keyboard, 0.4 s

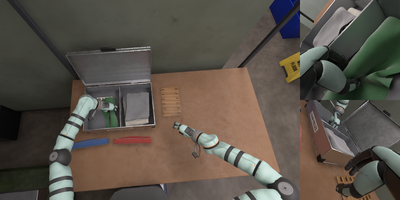R 155 929 171, -26 94 22, -71 -34 61, 28, tips 13 19 104, 18 60 105, 3 59 105. L -232 1025 303, 0 100 0, -98 0 -19, 10, tips 13 -29 104, 17 -51 105, 3 -51 105. Base. Camera 1891, 0 94 35, 100 0 0

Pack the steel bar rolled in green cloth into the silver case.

R> x1 L> r8 x10
